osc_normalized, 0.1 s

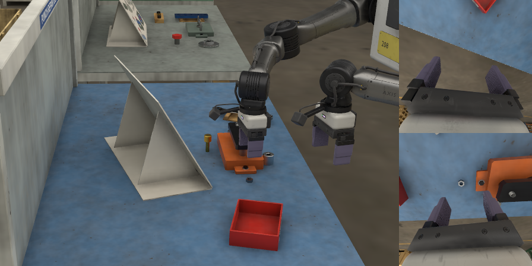R 587 119 99, 0 -1 -100, -8 -100 0, 68. L 491 370 191, 0 0 -100, 0 -100 0, 94. Base. Camera 1174 1531 787, -27 -88 -39, -96 29 2

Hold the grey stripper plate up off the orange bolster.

[-0.021, -0.116, 0.017, -0.004, 0.000, 0.280, -0.45, 0.000, 0.000, 0.000, 0.000, 0.000, 0.000, -1.00, 0.000, 0.000, 0.000]
